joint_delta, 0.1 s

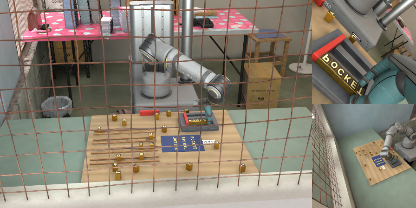R joints 14 56 58 75 -19 99 -134, 408 172 48, -2 2 -100, -100 4 2, 8, tips 13 24 104, 14 52 105, 6 38 53. Torso joints 485. Base. Camera 1625 -118 743, -89 7 -45, 8 100 -1

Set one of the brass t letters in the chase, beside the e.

R500500500500500499500502t500499500i500501500m500500501 B500500500
